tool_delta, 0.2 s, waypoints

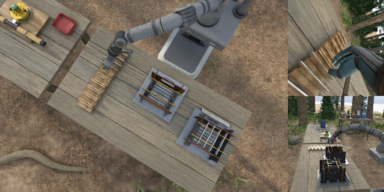R -202 1046 337, -26 95 16, -51 0 -86, 16, tips 13 25 104, 18 53 105, 4 53 105. Base. Camera 1919, 0 99 14, 100 0 0

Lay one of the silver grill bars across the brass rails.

R512500536499500499501t500500500m500500500 B500501500
